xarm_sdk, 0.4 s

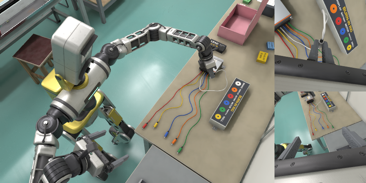R 363 -184 413, 25 78 -57, 95 -30 1, 110. L 525 460 135, 42 -4 -91, 57 -76 30, 11. Base. Camera 612 -349 1163, -32 44 -84, 86 50 -7
right.set_servo_cartesian([363.1, -184.0, 413.5, 179.2, -55.0, 73.1])
right.set_gripper_position(850)
left.set_servo_cartesian([525.5, 460.4, 134.5, 161.5, -17.2, 42.7])
left.set_gripper_position(86)
base.move(0.0, 0.0, 0.0)

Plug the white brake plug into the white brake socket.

right.set_servo_cartesian([363.2, -183.9, 413.4, 179.2, -55.0, 73.1])
left.set_servo_cartesian([579.3, 517.8, 131.9, 162.9, -32.0, 32.4])
left.set_gripper_position(2)
base.move(-0.1, 0.0, 0.0)
